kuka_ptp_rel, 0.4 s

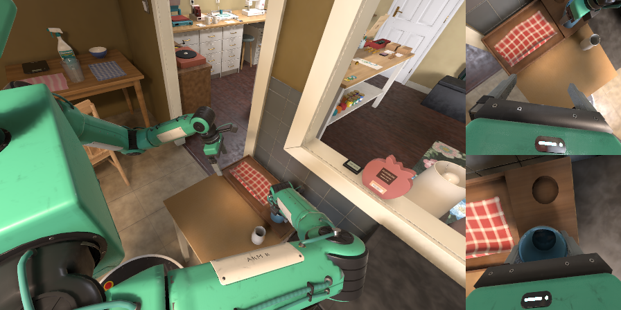R joints 81 22 -122 74 -107 46 -115, 688 -151 44, 26 0 -96, 3 -100 1, 72. L joints 33 22 -37 116 41 -103 8, 545 98 233, 25 -24 -94, -69 -72 0, 110. Torso joints 741. Base. Camera 198 -358 855, 46 53 -71, 80 -60 8

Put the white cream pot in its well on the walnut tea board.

R: PTP_REL {A1 0.00, A2 0.11, A3 0.05, A4 0.11, A5 0.03, A6 -0.08, A7 0.03}
R: GRIP(93.8)
L: PTP_REL {A1 -0.03, A2 0.02, A3 0.01, A4 0.10, A5 0.00, A6 -0.03, A7 0.04}
